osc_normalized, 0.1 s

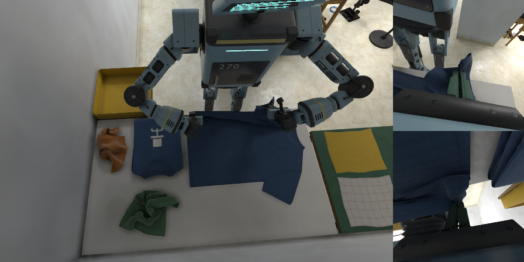R 187 -233 84, -74 0 -67, 1 -100 0, 4. L 187 220 137, -74 0 -67, 0 100 0, 4. Base. Camera 685 -235 1114, -35 2 -94, 4 100 1

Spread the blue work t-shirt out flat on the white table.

[-0.039, 0.000, -0.008, 0.002, -0.026, 0.000, 0.91, -0.072, -0.002, 0.007, -0.006, -0.027, 0.000, 0.89, 0.000, 0.000, 0.000]
